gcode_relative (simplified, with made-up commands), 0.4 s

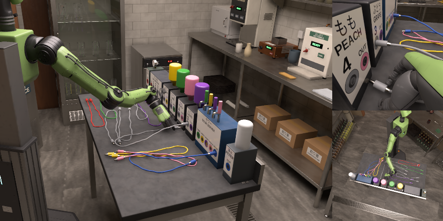R 365 -673 16, 26 -44 -86, -89 -45 -4, 17, tips 15 25 124, 15 70 126, 6 43 74, -10 40 66. Base. Camera -1192 -880 845, 89 14 -42, 17 -98 4

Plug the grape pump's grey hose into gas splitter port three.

G91 G1 X2.6 Y-11.5 Z-2.7 A0.5 B0.2 C-0.1 S16.9
M100 (index) 0.5 -1.6 -0.2
